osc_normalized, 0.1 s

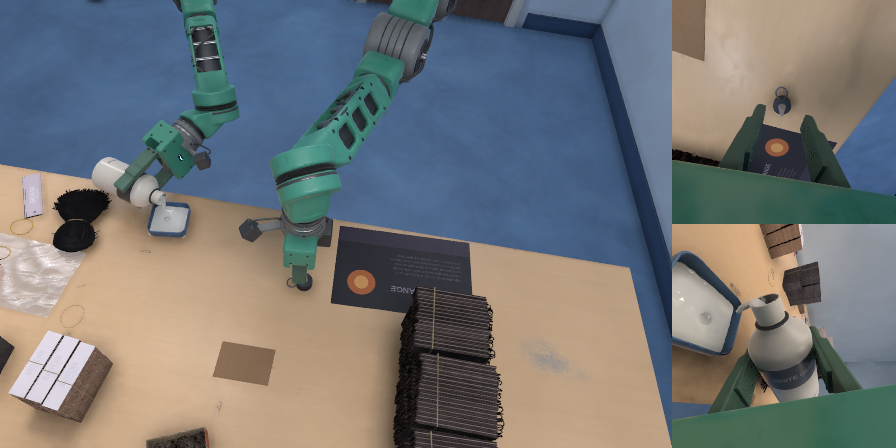R 454 -210 68, 89 -40 -24, 23 -8 97, 58. L 515 126 64, 0 0 -100, -99 -15 0, 46. Base. Camera 916 210 795, -57 -5 -82, -20 98 8

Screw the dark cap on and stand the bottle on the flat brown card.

[0.000, -0.001, 0.007, 0.065, -0.024, 0.000, 0.07, 0.001, 0.015, -0.073, -0.011, -0.004, -0.009, 0.12, 0.000, 0.000, 0.000]
